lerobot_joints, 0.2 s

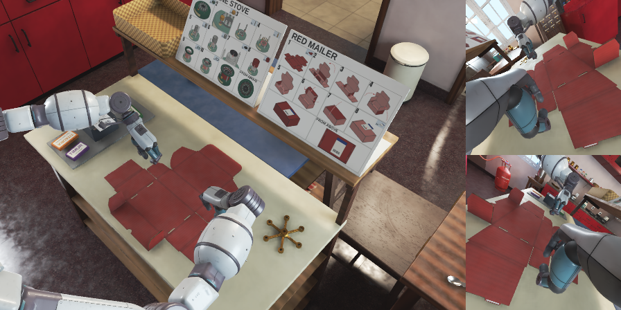R joints 50 32 -41 68 90 -71 -76, 718 -175 35, 1 15 -99, 7 99 15, 8, tips 24 38 133, 26 78 136, 8 54 93. L joints 55 36 -53 69 98 -65 -75, 718 178 35, 1 -14 -99, -8 99 -14, 8, tips 24 -38 134, 26 -78 136, 9 -54 93. Torso joints 547. Base. Camera 181 -788 1302, 47 45 -76, 69 -72 0
{"right_j1.pos": 50.2, "right_j2.pos": 31.6, "right_j3.pos": -40.7, "right_j4.pos": 68.4, "right_j5.pos": 89.8, "right_j6.pos": -71.3, "right_j7.pos": -76.0, "right_grip.pos": 7, "right_thumb_x.pos": 23.8, "right_thumb_y.pos": 37.7, "right_thumb_z.pos": 133.4, "right_index_x.pos": 26.2, "right_index_y.pos": 78.5, "right_index_z.pos": 135.7, "right_middle_x.pos": 8.5, "right_middle_y.pos": 54.2, "right_middle_z.pos": 93.1, "left_j1.pos": 55.3, "left_j2.pos": 35.8, "left_j3.pos": -52.7, "left_j4.pos": 68.8, "left_j5.pos": 97.9, "left_j6.pos": -65.0, "left_j7.pos": -75.3, "left_grip.pos": 7, "left_thumb_x.pos": 24.0, "left_thumb_y.pos": -37.7, "left_thumb_z.pos": 133.5, "left_index_x.pos": 26.1, "left_index_y.pos": -78.1, "left_index_z.pos": 135.7, "left_middle_x.pos": 8.6, "left_middle_y.pos": -54.4, "left_middle_z.pos": 93.1, "t1.pos": 547.2, "forward.pos": 0.0, "left.pos": 0.0, "turn_left.pos": 0.0}

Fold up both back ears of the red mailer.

{"right_j1.pos": 50.2, "right_j2.pos": 31.5, "right_j3.pos": -40.7, "right_j4.pos": 68.1, "right_j5.pos": 89.8, "right_j6.pos": -71.3, "right_j7.pos": -76.2, "right_grip.pos": 7, "right_thumb_x.pos": 24.0, "right_thumb_y.pos": 37.2, "right_thumb_z.pos": 133.4, "right_index_x.pos": 26.2, "right_index_y.pos": 79.1, "right_index_z.pos": 135.1, "right_middle_x.pos": 8.4, "right_middle_y.pos": 54.7, "right_middle_z.pos": 93.0, "left_j1.pos": 55.3, "left_j2.pos": 35.6, "left_j3.pos": -52.7, "left_j4.pos": 68.4, "left_j5.pos": 97.9, "left_j6.pos": -64.9, "left_j7.pos": -75.5, "left_grip.pos": 7, "left_thumb_x.pos": 23.7, "left_thumb_y.pos": -37.6, "left_thumb_z.pos": 133.8, "left_index_x.pos": 26.1, "left_index_y.pos": -77.9, "left_index_z.pos": 135.7, "left_middle_x.pos": 8.5, "left_middle_y.pos": -54.5, "left_middle_z.pos": 92.6, "t1.pos": 547.2, "forward.pos": 0.1, "left.pos": -0.1, "turn_left.pos": 0.0}
